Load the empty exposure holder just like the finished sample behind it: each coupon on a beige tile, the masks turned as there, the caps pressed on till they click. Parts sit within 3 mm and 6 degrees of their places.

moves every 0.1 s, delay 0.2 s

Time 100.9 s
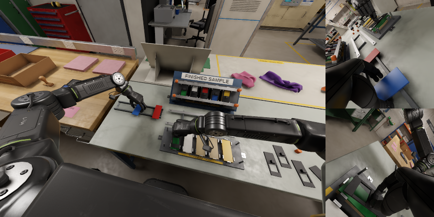C553 R514619304490598518403486521003t514527604i516549606m506538553r491536547l482535543e609563267 L460629351500600500405500531050t513492605i519429606m506429606r491466555l482468550e399567302

R501508498
R500506498
R499503496
R499501495498500500500
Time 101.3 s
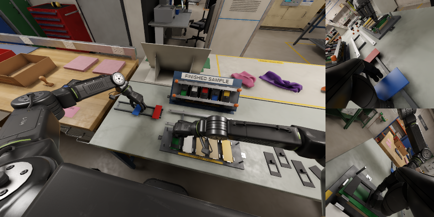C553 R514621304488598519405483528003t514528604i516549606m506538553r491536547l482535543e610566265 L460629351500600500405500531050t513492605i519429606m506429606r491466555l482468550e399567302

R500501497495500501500
R501502499492499502500
R503502500493499502500t503514496i500485494e499488506
R504501500495499500500
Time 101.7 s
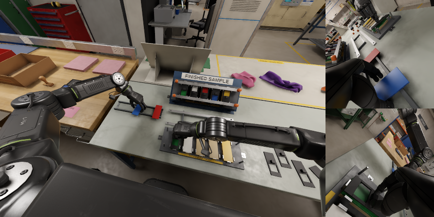C553 R514622303487598516406483528003t514528604i516549606m506538553r491536547l482535543e610565266 L460629351500600500405500531050t513492605i519429606m506429606r491466555l482468550e399567302

R503501500497500495500
R500501500497500491500
R498501500497500490500
R497501500498500492500
